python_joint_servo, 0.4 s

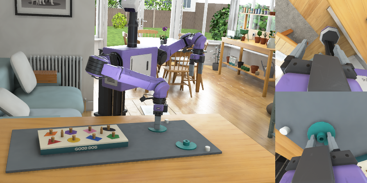R joints 108 56 60 116 -62 -86 47, 451 -223 33, 0 0 -100, 56 -83 0, 41. L joints 168 72 35 131 -23 -116 89, 350 280 228, 0 0 -100, 0 -100 0, 94. Torso joints 804. Base. Camera 1431 -1552 658, -62 74 -26, 75 66 5
right.servo_j([1.893, 0.977, 1.041, 2.016, -1.087, -1.498, 0.821])
right.gripper.move(0.041)
left.servo_j([2.932, 1.260, 0.620, 2.290, -0.402, -2.031, 1.547])
left.gripper.move(0.094)
torso.move(0.804)
base.move(0.000, 0.000, 0.000)

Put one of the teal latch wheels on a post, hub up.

right.servo_j([1.900, 0.979, 1.042, 2.019, -1.079, -1.505, 0.824])
right.gripper.move(0.001)
